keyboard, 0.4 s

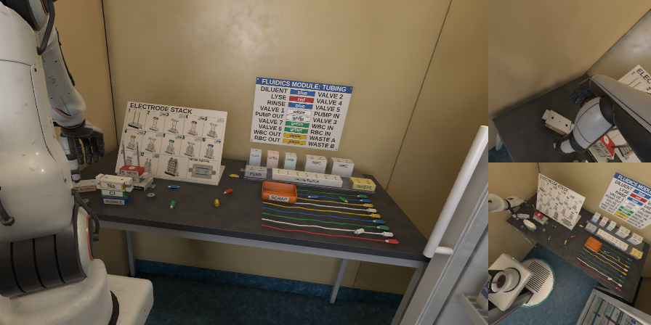R -523 412 809, -1 100 5, -34 -5 94, 102, tips 22 5 177, 30 128 178, 5 128 178, -18 128 173, -39 131 154. Base. Camera 500, 3 39 92, 100 -9 0

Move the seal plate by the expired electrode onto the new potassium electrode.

> f15
